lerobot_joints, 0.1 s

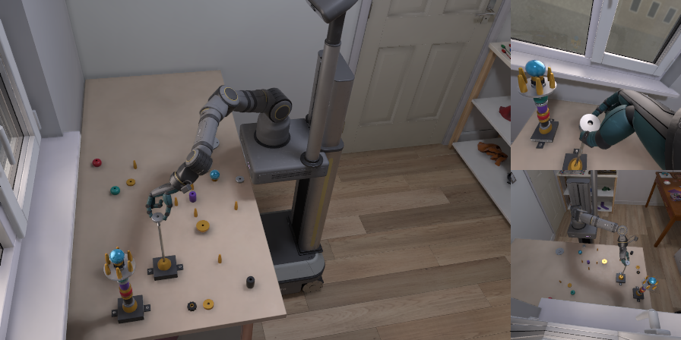R joints -17 62 68 62 -99 68 117, 536 442 292, 20 46 -86, 92 -40 0, 19, tips 13 17 104, 12 61 105, 5 37 55. Torso joints 573. Base. Camera 496 1432 1453, -18 -69 -70, -98 21 5
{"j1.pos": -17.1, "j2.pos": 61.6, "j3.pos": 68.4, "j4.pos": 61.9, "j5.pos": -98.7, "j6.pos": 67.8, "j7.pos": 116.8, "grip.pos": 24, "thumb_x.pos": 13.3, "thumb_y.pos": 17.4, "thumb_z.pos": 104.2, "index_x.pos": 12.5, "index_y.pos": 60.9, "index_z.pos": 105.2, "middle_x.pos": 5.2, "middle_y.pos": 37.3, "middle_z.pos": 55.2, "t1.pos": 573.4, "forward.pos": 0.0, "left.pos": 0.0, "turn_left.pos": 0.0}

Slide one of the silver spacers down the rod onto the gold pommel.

{"j1.pos": -16.9, "j2.pos": 62.3, "j3.pos": 67.6, "j4.pos": 62.9, "j5.pos": -99.5, "j6.pos": 66.9, "j7.pos": 118.2, "grip.pos": 4, "thumb_x.pos": 13.3, "thumb_y.pos": 22.8, "thumb_z.pos": 103.3, "index_x.pos": 13.1, "index_y.pos": 55.8, "index_z.pos": 104.3, "middle_x.pos": 5.2, "middle_y.pos": 37.5, "middle_z.pos": 54.9, "t1.pos": 573.3, "forward.pos": 0.0, "left.pos": 0.0, "turn_left.pos": 0.0}
